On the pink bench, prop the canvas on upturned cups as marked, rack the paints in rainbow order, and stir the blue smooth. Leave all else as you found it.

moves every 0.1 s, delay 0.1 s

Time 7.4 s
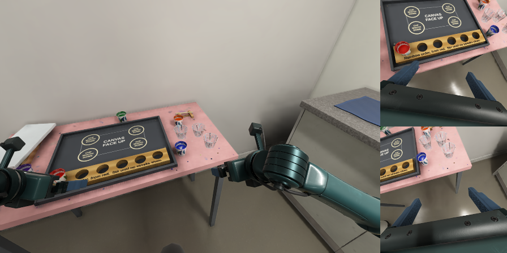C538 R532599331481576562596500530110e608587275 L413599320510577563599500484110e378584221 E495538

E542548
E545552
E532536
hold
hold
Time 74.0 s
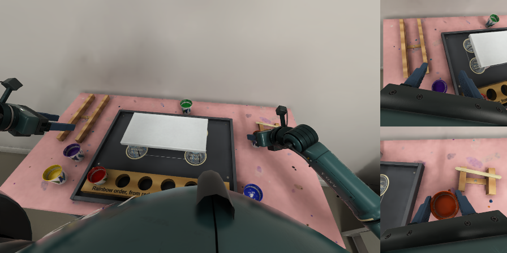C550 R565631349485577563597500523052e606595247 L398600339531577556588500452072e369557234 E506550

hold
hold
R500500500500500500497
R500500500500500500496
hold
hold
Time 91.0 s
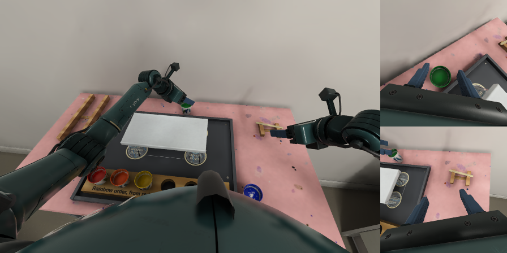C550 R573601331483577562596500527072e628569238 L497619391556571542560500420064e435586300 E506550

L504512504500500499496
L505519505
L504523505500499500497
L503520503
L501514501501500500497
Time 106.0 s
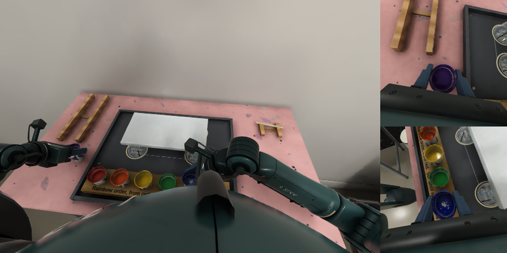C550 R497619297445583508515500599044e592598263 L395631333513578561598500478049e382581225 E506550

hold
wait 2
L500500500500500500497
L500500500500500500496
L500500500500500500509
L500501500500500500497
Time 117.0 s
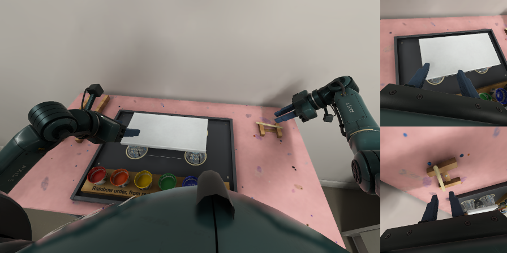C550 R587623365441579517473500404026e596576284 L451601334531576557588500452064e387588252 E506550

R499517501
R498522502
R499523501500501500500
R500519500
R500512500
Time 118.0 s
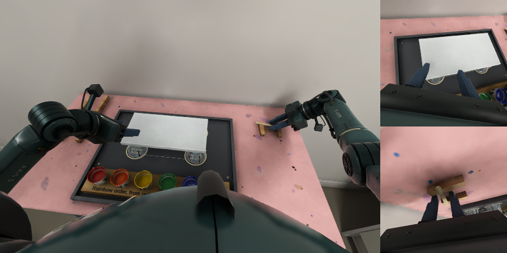C550 R586636366441579518471500404025e592574288 L451601334531576557588500452064e387588252 E506550

hold
hold
hold
hold
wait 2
R500493500
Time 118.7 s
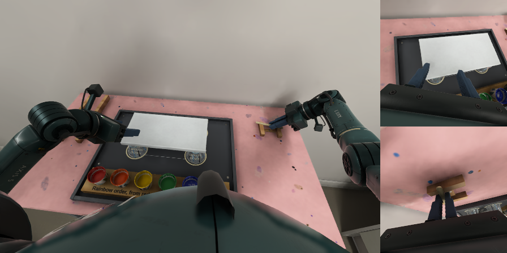C550 R586636366441579518471500404008e592574288 L451601334531576557588500452064e387588252 E506550

R500485500500499500500
R497473497502497499500e507513486
R491463493505494498500e509519479
R484458487510488496500
R477458482513483494500
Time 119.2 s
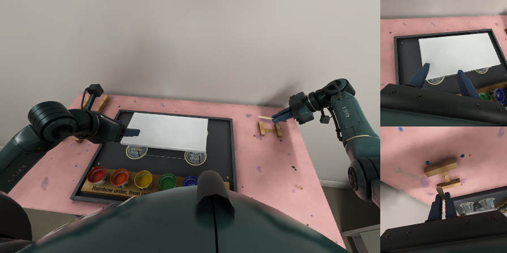C550 R584622364442580518478507403008e595580282 L451601334531576557588500452064e387588252 E506550

R471464478516480492500
R467472475519477492500
R464480472520474491500
R462488472521472490500e502515478
R461493472522472490500e500514479
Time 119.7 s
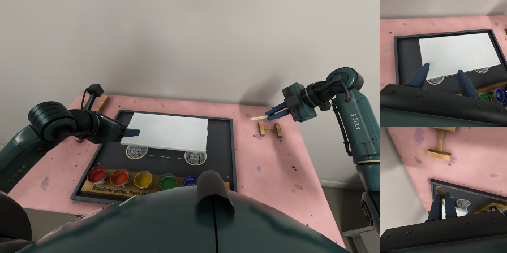C550 R565606348448582524528543414008e601590266 L451601334531576557588500452064e387588252 E506550

R461496472522472490500e502512479
R461498471522472490500e503510480
R460499470523471489500e502508480
R459499470523471489500e502507482 Le502502499
R460500470522472490500 L500500499
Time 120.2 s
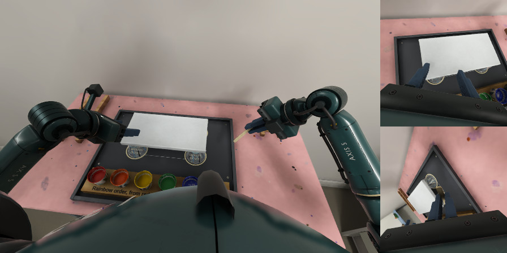C550 R543604332450581532574559467008e602595255 L451601334531576557588500452064e387589252 E506550

R462500471521473490500
R462499472522473490500
R461499472522473490500
R462500471521474490500
R461500470522473489500
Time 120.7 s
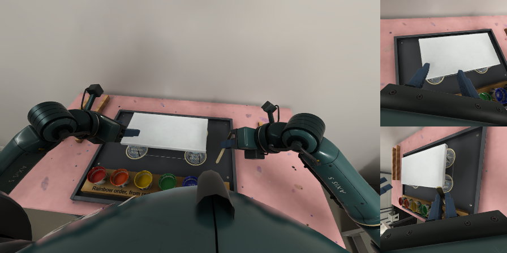C550 R524604317448576539585545526008e602597251 L451601334531576557588500452064e387589252 E506550

R458500469523471489500
R459499470522472490500
R463498472520474490500
R471498478516480492500
R482499486510487495500
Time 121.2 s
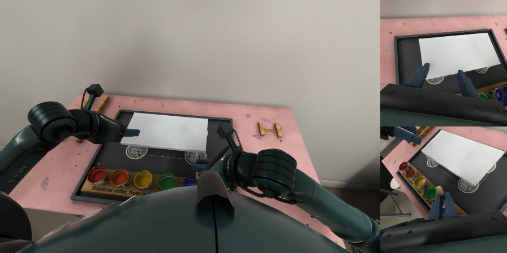C550 R501604300442570541562505578008e596600255 L451601334531576557588500452064e387589252 E506550

R491499493505493498500
hold
hold
R500501500
R501506498
R503512496
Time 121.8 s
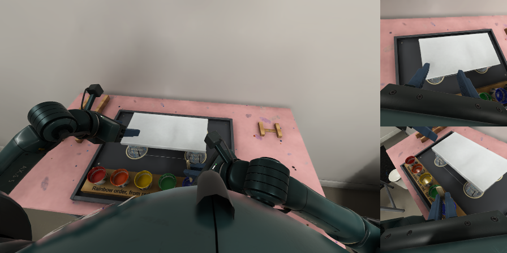C550 R499604298441569541557500582008e595600255 L451601334531576557588500452064e387589252 E506550

R503518497
R501522499
R500522500
R499520500
R496516504
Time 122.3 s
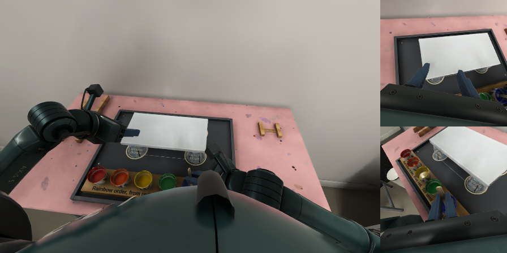C550 R499614297441569541557500582008e598601248 L451601334531576557588500452064e387589252 E506550

R494511507
R494504501
R497500492
R504500488
R510501491
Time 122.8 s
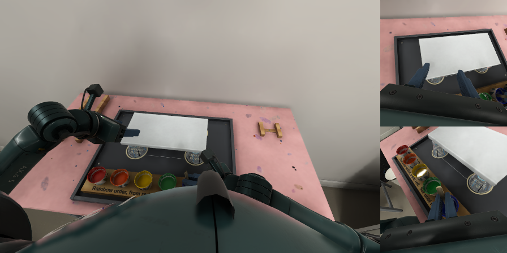C550 R497618297441569541557500582008e597602246 L451601334531576557588500452064e387589252 E506550

R512500498
R510499505
R504500510
R497501512
R490500508
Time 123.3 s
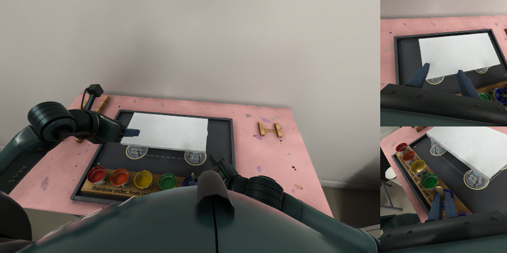C550 R501618298441569541557500582008e600600246 L451601334531576557588500452064e387589252 E506550

R487500502
R490500495
R496499490
R504499489
R510500491
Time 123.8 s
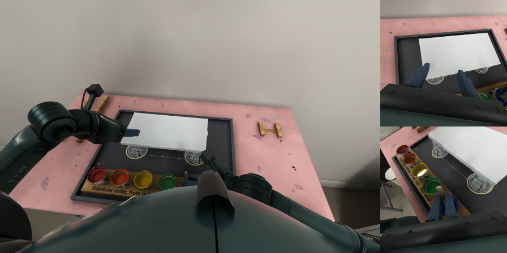C550 R497618297441569541557500582008e596602247 L451601334531576557588500452064e387589252 E506550

R512501498
R510500505
R504500510
R497500512
R490500508
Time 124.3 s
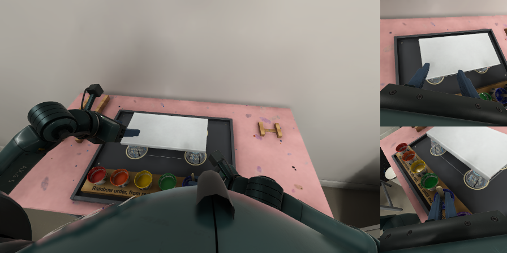C550 R502618297441569541557500582008e601600245 L451601334531576557588500452064e387589252 E506550

R487500502
R490500495
R496500490
R504500489
R510500491
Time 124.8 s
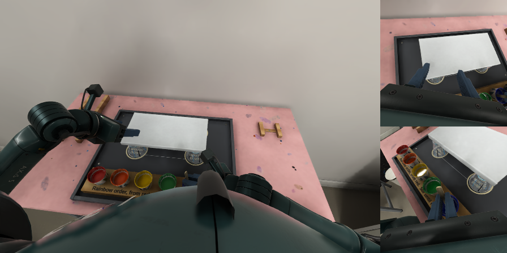C550 R497618297441569541557500582008e596602247 L451601334531576557588500452064e387589252 E506550

R512500498
R511500505e512491502
R504500510e505495508
R496500512
R490500508
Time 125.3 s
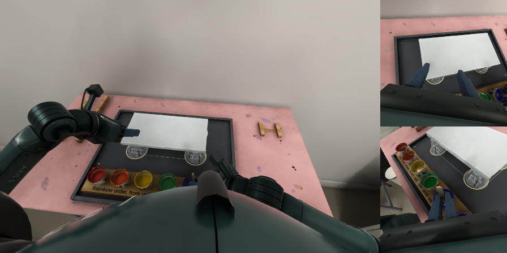C550 R502618297441569541557500582008e601599246 L451601334531576557588500452064e387589252 E506550

R488500502
R490500495
R496500490
R504500489
R510500491
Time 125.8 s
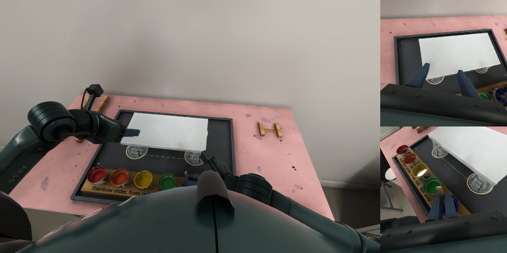C550 R497618297441569541557500582008e596602247 L451601334531576557588500452064e387589252 E506550

R512500498
R510500505
R504500510
R497500512
R490500508
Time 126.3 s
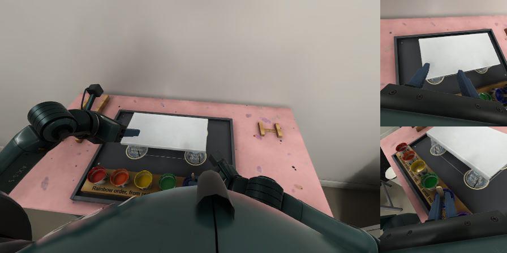C550 R502618297441569541557500582008e601599245 L451601334531576557588500452064e387589252 E506550

R487500503
R491500501
hold
hold
hold
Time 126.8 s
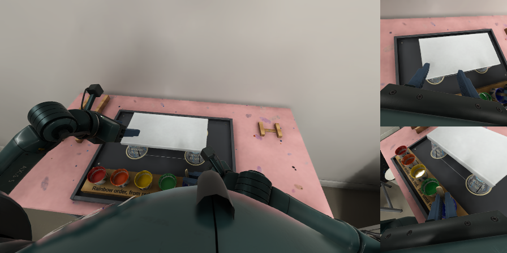C550 R497618300441569541557500582008e596601248 L451601334531576557588500452064e387589252 E506550

hold
hold
hold
hold
R499499494
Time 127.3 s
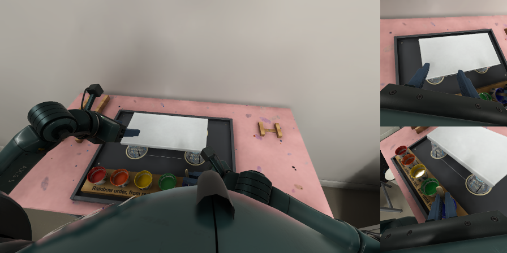C550 R498618300441569541557500582008e596601248 L451601334531576557588500452064e387589252 E506550

R499498489
R504499489
R510500491
R512500498
R510500505
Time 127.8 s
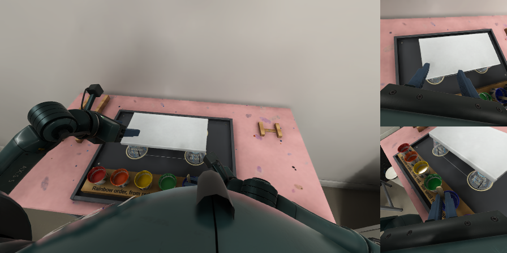C550 R499618295441569541557500582008e599601245 L451601334531576557588500452064e387589252 E506550

R504500510
R497500512
R490500508
R487500503
R490500495
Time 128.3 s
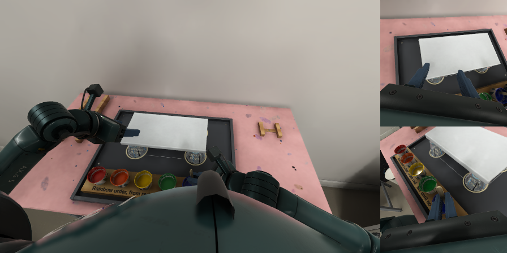C550 R499618299441569541557500582008e597601248 L451601334531576557588500452064e387589252 E506550

R495500490
R504500489e506497494
R510500491
R512500497
R510500505
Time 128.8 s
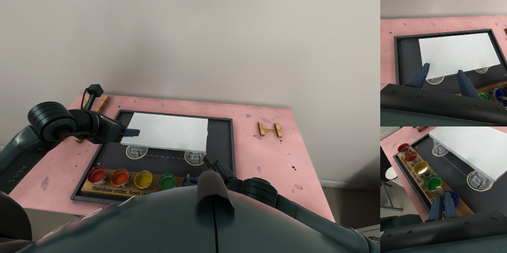C550 R499618295441569541557500582008e599601245 L451601334531576557588500452064e387589252 E506550

R504500510
R498500512
R494497504
R494494496
R496489495
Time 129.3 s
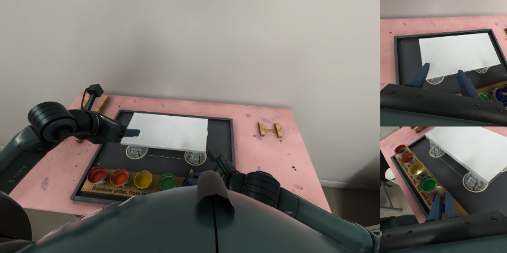C550 R500617298441569541557500582008e599600247 L451601334531576557588500452064e387589252 E506550

R498486498
R500486500
R500487500
R500489500
R500492500
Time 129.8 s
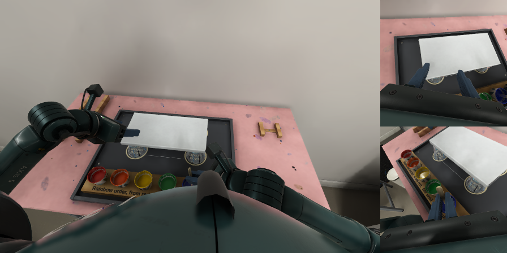C550 R500610297441569541557500582008e598600251 L451601334531576557588500452064e387589252 E506550

R500493500
R500493500
R500493500
R500493501
R500493500
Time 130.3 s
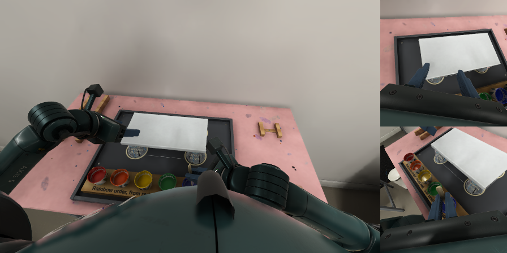C550 R500606297441569541557500582008e597600253 L451601334531576557588500452064e387589252 E506550

R500493500
R500494500
R500494500
hold
hold
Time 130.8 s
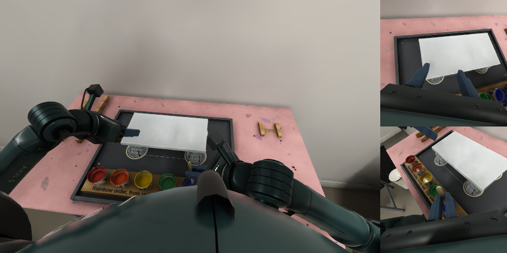C550 R500603297441570541557500582008e596599255 L451601334531576557588500452064e387589252 E506550

hold
R506500505497504502500
R513501511492510504500
R524502518487516506500
R532502525482522508500
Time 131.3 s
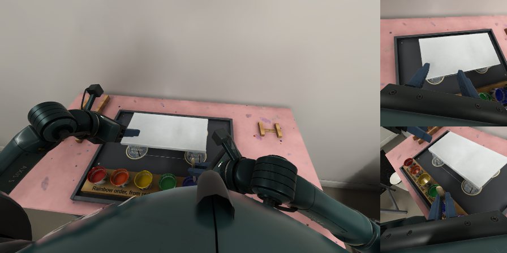C550 R502603300442570541563507578008e597599254 L451601334531576557588500452064e387589252 E506550

R537502529479526510500
R539501530478527510500
R539500530478527510500
R538500529479527510500
R538501529479527510500
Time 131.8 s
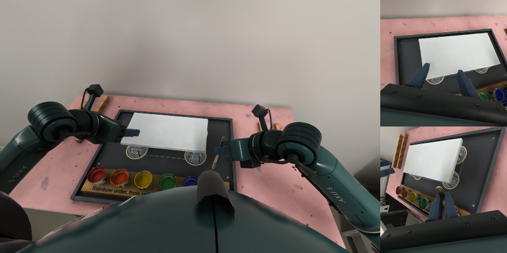C550 R524603317448576538585546525008e603596251 L451601334531576557588500452064e387589252 E506550

R538501529478527510500
R537501530478527510500
R537500530479527510500
R537500529479527510500
R537501528479526510500
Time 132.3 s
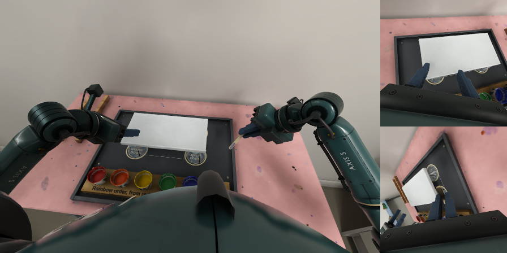C550 R545603333450581531570559460008e602594257 L451601334531576557588500452064e387589252 E506550

R537502529479526510500
R537502529478527510500
R539505530477529510500
R539509531477529510500
R538516530478527510500
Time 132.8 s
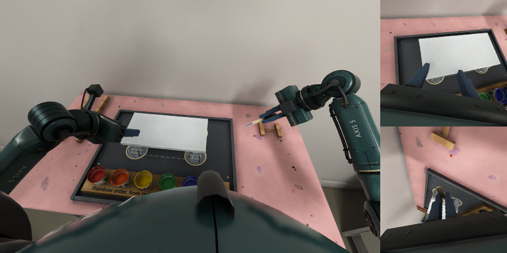C550 R566605350447582522524540411008e601588269 L451601334531576557588500452064e387589252 E506550

R535523527480525509500
R530533524483522508500
R526541521485519506500
R521543517488515504500
R516540512492511503500
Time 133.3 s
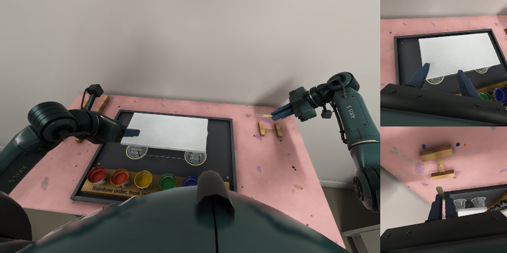C550 R583621363441579517480506402008e596579282 L451601334531576557588500452064e387589252 E506550

R509533506496507501500
R504525502
R502516500
R500508500500500500518
R500504500
